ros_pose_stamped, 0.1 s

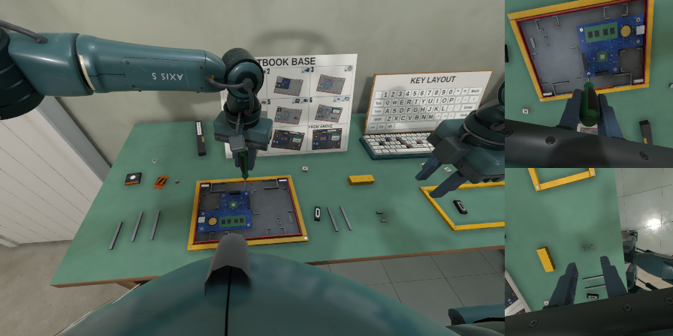R 325 -393 975, 0 0 -100, -100 0 0, 34. L 435 -16 955, 0 0 -100, 38 93 0, 22. Base. Head -5 48. Camera 108 -7 1299, 67 -6 -74, -9 -100 0
right_pose: {position: {x: 0.3248, y: -0.3929, z: 0.9749}, orientation: {x: -0.708, y: 0.706, z: -0.001, w: 0.001}}
right_gripper: {position: 0.0341}
left_pose: {position: {x: 0.4348, y: -0.0164, z: 0.9552}, orientation: {x: 0.193, y: 0.981, z: 0.000, w: 0.001}}
left_gripper: {position: 0.0222}
base: {forward: 0.0000, left: 0.0000, turn_left: 0.000}
head: {pan: -0.085, tilt: 0.837}

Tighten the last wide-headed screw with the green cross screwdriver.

right_pose: {position: {x: 0.3247, y: -0.3930, z: 0.9750}, orientation: {x: -0.708, y: 0.706, z: -0.001, w: 0.001}}
left_pose: {position: {x: 0.4348, y: -0.0158, z: 0.9559}, orientation: {x: -0.045, y: 0.999, z: -0.002, w: 0.001}}
left_gripper: {position: 0.0000}
base: {forward: -0.0001, left: -0.0001, turn_left: 0.000}
